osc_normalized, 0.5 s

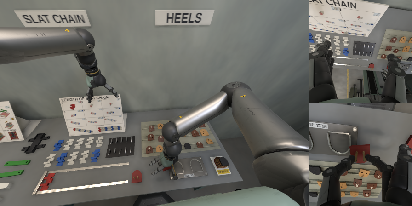R 309 -108 879, 0 0 -100, -14 99 0, 21, tips 0 -21 145, 23 90 139, 0 17 146, -23 90 139. L 640 223 1146, 0 0 -100, 0 -100 0, 126, tips 0 76 145, 23 -74 147, 0 -74 147, -23 -74 147. Base. Camera 138 -9 1542, 71 -10 -69, -14 -99 0

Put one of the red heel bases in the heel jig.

[0.050, -0.735, 0.042, -0.006, -0.006, -0.158, 0.90, 0.000, 0.000, 0.000, 0.000, -0.036, 0.019, 0.000, 0.000, 0.000, 0.000, -0.036, 0.019, 0.000, -0.011, 0.003, 0.000, 0.000, 0.000, -1.00, 0.000, 0.000, 0.000, 0.000, 0.000, 0.000, 0.000, 0.000, 0.000, 0.000, 0.000, 0.000, 0.000, 0.000, 0.000]
